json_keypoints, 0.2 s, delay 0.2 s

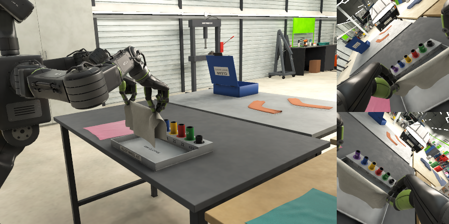R 427 -329 200, 1 0 -100, 100 1 1, 0, tips 20 39 124, 21 54 125, 4 50 122, -10 40 66, -21 39 59. L 427 -116 199, 3 0 -100, -100 1 -3, 0, tips 20 -38 124, 21 -54 124, 4 -51 123, -10 -40 66, -21 -39 60. Base. Camera -140 -1215 439, 56 80 -23, 81 -58 -5
{"right": {"points": [425.1, -329.3, 319.8, 416.8, -329.3, 199.6, 436.8, -329.2, 199.9], "thumb": [19.6, 38.7, 124.4], "index": [21.4, 53.8, 124.8], "middle": [4.3, 50.4, 121.9], "ring": [-10.0, 40.3, 66.0], "little": [-21.1, 39.2, 59.5]}, "left": {"points": [423.0, -115.2, 319.4, 416.6, -115.6, 199.1, 436.6, -115.7, 199.7], "thumb": [19.7, -38.4, 124.4], "index": [21.3, -54.1, 124.5], "middle": [4.3, -51.4, 122.9], "ring": [-9.8, -39.9, 66.3], "little": [-21.3, -38.9, 60.0]}, "base": [0.0, 0.0, 0.000]}

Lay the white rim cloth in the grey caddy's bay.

{"right": {"points": [433.6, -329.3, 318.5, 425.2, -329.3, 198.4, 445.2, -329.2, 198.7], "thumb": [19.2, 43.0, 122.9], "index": [20.9, 49.2, 123.1], "middle": [4.4, 50.5, 121.5], "ring": [-10.1, 40.5, 65.9], "little": [-21.6, 39.1, 59.5]}, "left": {"points": [431.5, -115.3, 318.4, 425.1, -115.6, 198.1, 445.1, -115.7, 198.7], "thumb": [19.7, -42.9, 123.1], "index": [20.9, -49.6, 122.7], "middle": [4.7, -50.4, 122.1], "ring": [-9.8, -40.0, 65.4], "little": [-21.4, -38.9, 59.5]}, "base": [0.0, 0.1, 0.000]}
